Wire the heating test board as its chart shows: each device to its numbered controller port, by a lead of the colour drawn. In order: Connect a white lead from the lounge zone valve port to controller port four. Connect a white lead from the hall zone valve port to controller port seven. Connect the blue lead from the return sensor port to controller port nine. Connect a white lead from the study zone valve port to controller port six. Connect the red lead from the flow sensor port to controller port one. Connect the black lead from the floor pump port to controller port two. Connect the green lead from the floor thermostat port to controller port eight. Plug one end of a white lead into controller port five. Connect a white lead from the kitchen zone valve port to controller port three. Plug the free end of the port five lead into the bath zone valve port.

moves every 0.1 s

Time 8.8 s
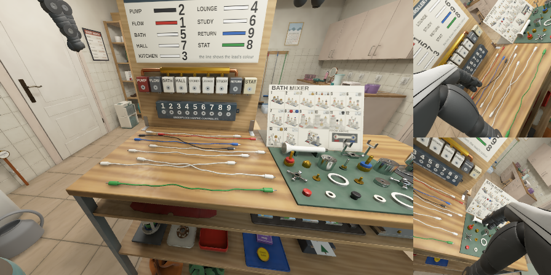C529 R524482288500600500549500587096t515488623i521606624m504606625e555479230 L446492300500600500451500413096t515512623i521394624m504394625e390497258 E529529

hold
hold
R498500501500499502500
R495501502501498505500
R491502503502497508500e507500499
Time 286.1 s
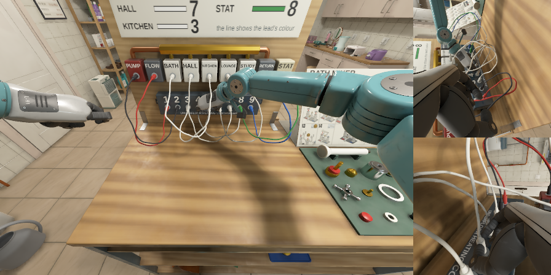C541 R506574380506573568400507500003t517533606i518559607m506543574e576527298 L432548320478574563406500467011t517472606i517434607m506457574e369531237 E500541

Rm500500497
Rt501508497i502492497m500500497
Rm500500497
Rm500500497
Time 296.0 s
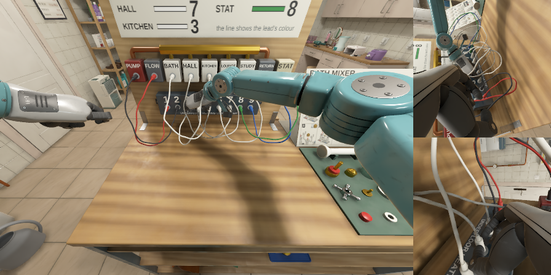C541 R495574380505573568400507500006t517532606i518562608m507543574e567528300 L432548320478574563406500467011t517472606i517434607m506457574e369531237 E500541

R500503501i501495500
Ri500500499
Rt500498500i500499500
Rt501501498i501496498m500500499
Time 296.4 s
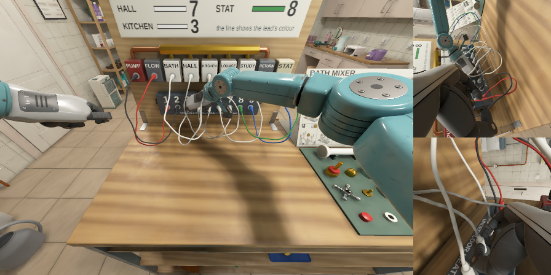C541 R495574380505573568400507500002t517534607i518560608m507543574e566528300 L432548320478574563406500467011t517472606i517434607m506457574e369531237 E500541

Rt501504497i501492497m500500497
Rt502507496i502491495
Rt501507497i502491496m500500497
Rm500500497
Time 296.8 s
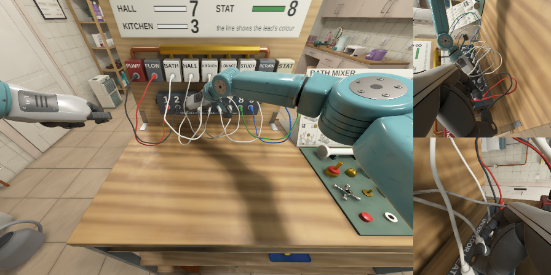C541 R495574380505573568400507500002t518534606i519558608m507543570e566528300 L432548320478574563406500467011t517472606i517434607m506457574e369531237 E500541

Rt501508497m500500497
Rt501508496i501491495m500500497
Rm500500497
R500501500t502514493i502486492m500500497
R500500501t503520488i504480487m500500497
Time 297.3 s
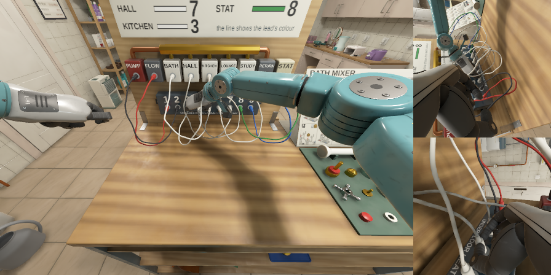C541 R495574380505573568400507500002t517534606i518558608m507543566e566528300 L432548320478574563406500467011t517472606i517434607m506457574e369531237 E500541

R500499502t503521487i504479486m500501498
R501499503m500501498
R502499504t503522486
Ri504479485
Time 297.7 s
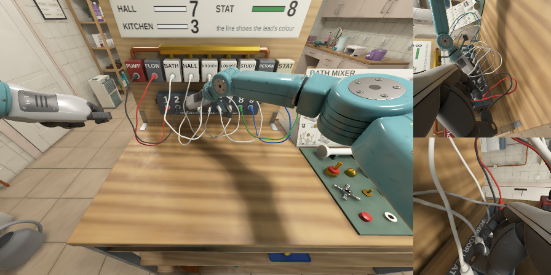C541 R495574380505574568400507500002t518534607i519558608m507544563e566528300 L432548320478574564406500467011t517472606i517434607m506457574e369531238 E500541

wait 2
R502499505
R502498507
R502498508
R503499508
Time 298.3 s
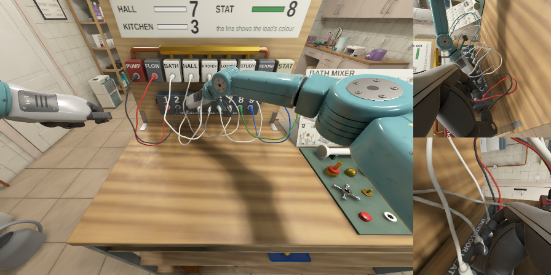C541 R494574381505574567400507500002t519534606i519558608m507544563e565529300 L432548320478574564406500467011t517472606i517434607m506457574e369531238 E500541

hold
hold
Ri504479486m500501499
R503500506t501517490i503484490m500500502
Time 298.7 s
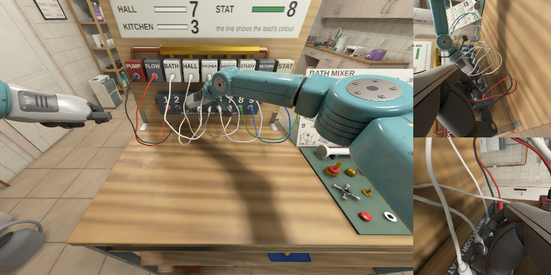C541 R494573381505574567400507500002t519534606i519558608m507545563e565529300 L432548320478574564406500467011t517472606i517434607m506457574e369531238 E500541

Rt499506496i500495496m500500506
R502501505t498499500i499503500m500499510
R502501503t498498500i499504500m500499508
R501501501t498497501i499504501
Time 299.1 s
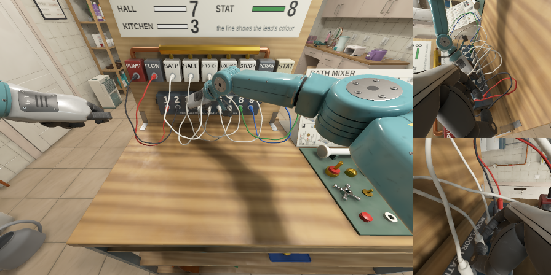C541 R495574381505573568400507501003t518534606i518560608m507544572e566529300 L432548320478574563406500467011t517472606i517434607m506457574e369531237 E500541

R499500499i499503500m499500502
R498500498i500502500
R498498497i500502500m500500501
R499495497t501500500m500500501
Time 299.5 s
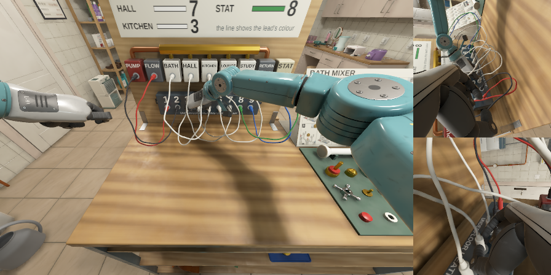C541 R495573381505573568400507500006t517532607i518562608m506544574e566528300 L432548320478574563406500467011t517472606i517434607m506457574e369531237 E500541

R500491496i500501500
R502489495i500499500e504489498
R508490492e511487497
R514492489e519487496
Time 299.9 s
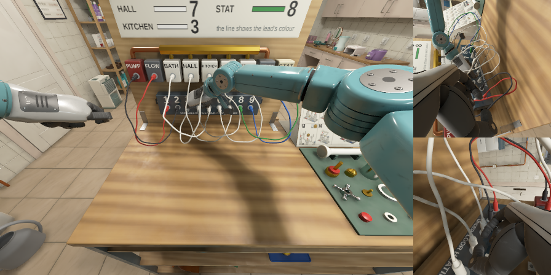C541 R495570379505573568400507500007t518532607i518563608m506544574e568524299 L432548320478574563406500467011t517472606i517434607m506457574e369531237 E500541

R518496487i500499500e524489495
R521498485e526489494
R523497483e527487492
R525497480500500499500
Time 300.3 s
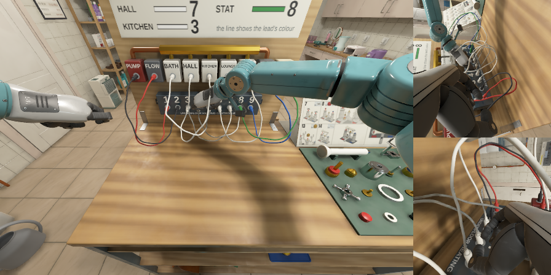C541 R503568373505573568400507501006t518532607i518562608m506544574e579519296 L432549320478574563406500467011t517472606i517434607m506457574e369531237 E500541

R527497478
R528497476t499497500i499503500
R529496472499501501500t499496500i499504500
R528495468499502501500
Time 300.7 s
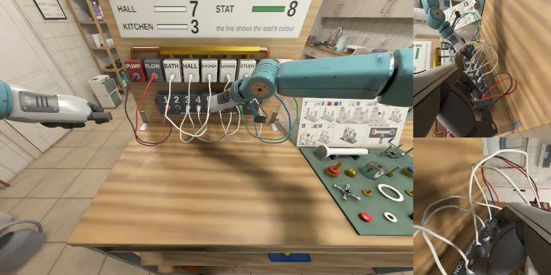C541 R516567362506573568400507501009t517530607i518564608m506544574e593515290 L432549320478574563406500467011t517472606i517434607m506457574e369531237 E500541

R526492460500503502500t500498500e536487474
R525489454500505503500e538489470
R526488451499506504500e537493468
R528488454499508503500
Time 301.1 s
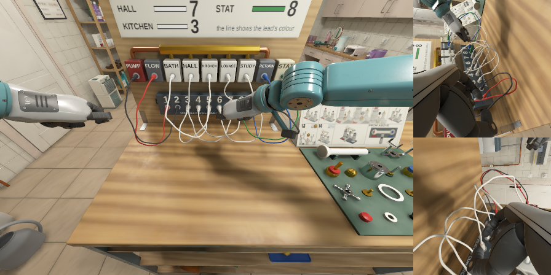C541 R527562344507573568400503507012t517528607i517566608m506544574e609511278 L432548320478574564406500467011t517472606i517434607m506457574e369531237 E500541

R534490463500512502500
R541491473501516501500
R547492481500519500500
R548492484500519499500
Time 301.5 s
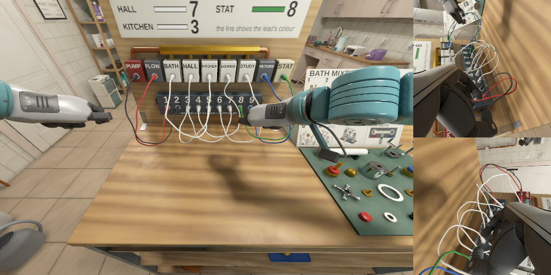C541 R543559331519573566404500527012t517528607i517566608m506544574e622514264 L432549320478574563406500467011t517472606i517434607m506457574e369531237 E500541

R540494488500516499500e516506475
R529496492500512499500e511502481
R516498497500507499500e505501491
hold
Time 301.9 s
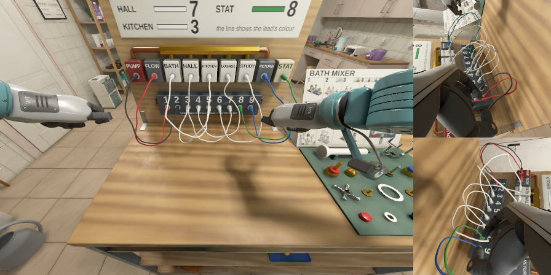C541 R556557327530572562410500544012t517528607i517566608m506544574e628516256 L432549320478574563406500467011t517472606i517434607m506457574e369531237 E500541

hold
R500500500
hold
hold
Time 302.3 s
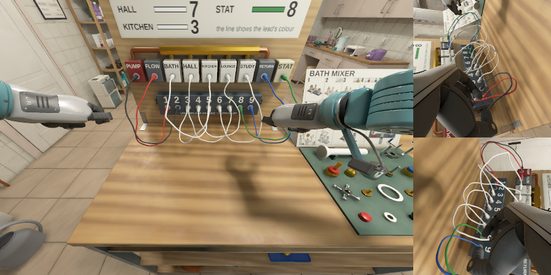C541 R556557327531572562410501544012t517528607i517566608m506544574e628516256 L432549320478574563406500467011t517472606i517434607m506457574e369531237 E500541

hold
hold
hold
hold
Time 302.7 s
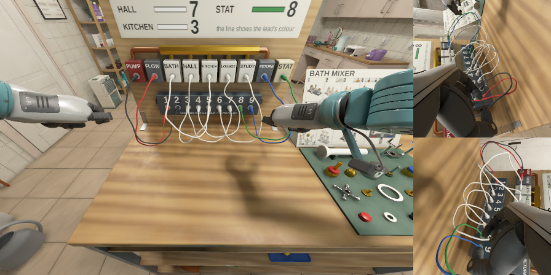C541 R556557327531572562410501544012t517528607i517566608m506544574e628516256 L432549320478574563406500467011t517472606i517434607m506457574e369531237 E500541

done
